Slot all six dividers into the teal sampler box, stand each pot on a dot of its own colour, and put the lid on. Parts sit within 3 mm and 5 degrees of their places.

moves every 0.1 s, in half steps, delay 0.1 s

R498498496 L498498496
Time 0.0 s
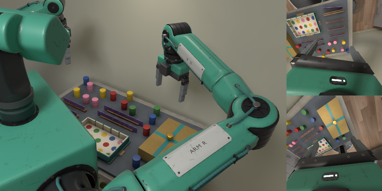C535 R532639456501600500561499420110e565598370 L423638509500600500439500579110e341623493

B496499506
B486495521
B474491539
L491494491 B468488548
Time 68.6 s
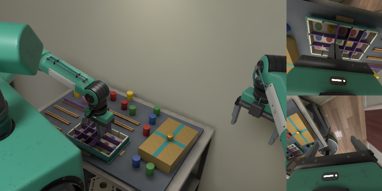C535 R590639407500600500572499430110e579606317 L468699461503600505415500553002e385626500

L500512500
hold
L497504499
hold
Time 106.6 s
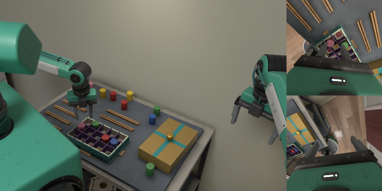C535 R590639407501600500572499430110e579605317 L452690481500600500597500523046e362620496

L578494581e574500517
L578496581e576498514
L577498579e580502512
L578498581e585500508
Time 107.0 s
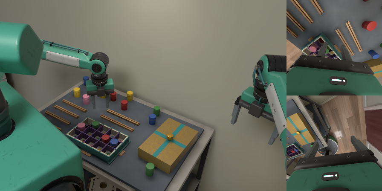C535 R590639407501600499572499430110e579605317 L468689499500600500597500523046e377619499

L578502581
L575506578
L562518564504500498500
L546526547
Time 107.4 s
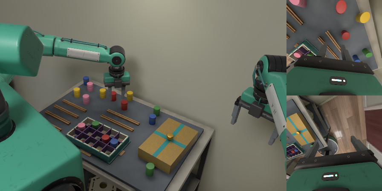C535 R590639407500600500572499430110e579606317 L484690515499600499597501523046e394621500

L523528527
L508522512
L499512503
hold
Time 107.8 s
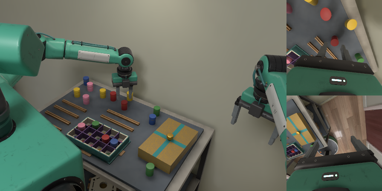C535 R590639407500600500572499430110e579606317 L489695520500600500597500523046e398623500

hold
hold
L498518501
L499536503e514514498
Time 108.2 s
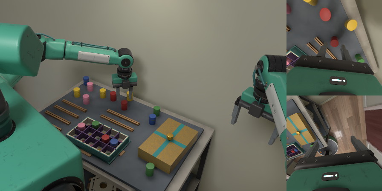C535 R590639407500600500572499430110e579606317 L489697521500600501597500523046e398624500

L499536503
L500518500
L497508497
hold
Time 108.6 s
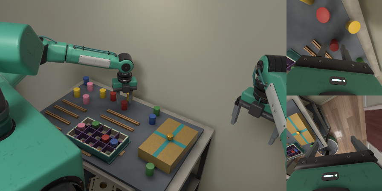C535 R590639407500600500572499430110e579605317 L489702521500600501597500523046e399626500

hold
L500498500500500500478
hold
L499498498
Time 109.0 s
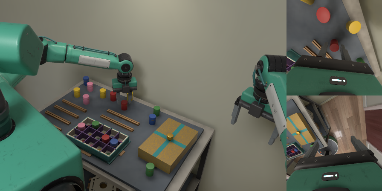C535 R590639407500600500572499430110e579605317 L489702521500600501597500523031e399626500

hold
L497494499
L497476499
L498454495500500500490
L490436487
